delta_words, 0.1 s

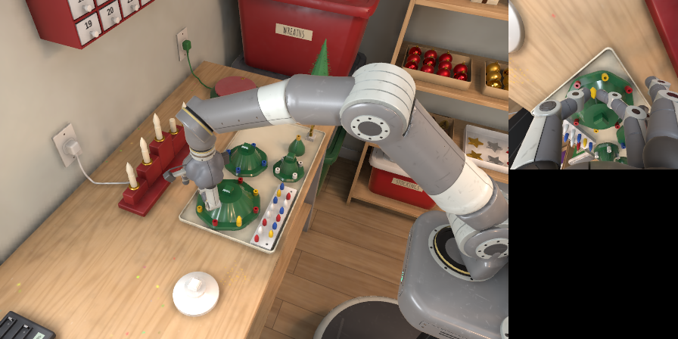R -102 814 671, 1 100 0, -43 1 90, 7, tips 0 -16 176, 30 98 175, 0 15 178, -30 99 175. Camera 896, 2 72 70, 100 -3 0

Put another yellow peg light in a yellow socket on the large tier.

R left 22 down 3 away 13 cw 10 close 7t500507497i500499500m500488495r500499501
